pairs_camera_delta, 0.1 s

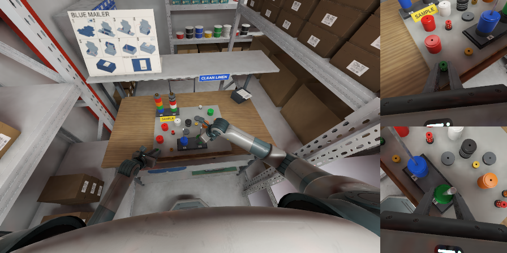R 63 79 838, -30 30 91, 69 -59 42, 49. L -215 161 827, 24 -12 96, 94 26 -20, 21. Base. Head -5 54. Camera 798, 0 -59 -81

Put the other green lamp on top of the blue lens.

R: position x=+0 y=+5 z=+7 grip=-5 | L: position x=+2 y=-10 z=-13 rotation rx=+0.0 ry=+0.2 rz=+0.2 grip=-6 | base forward=+0 left=+0 turn_left=+0.0
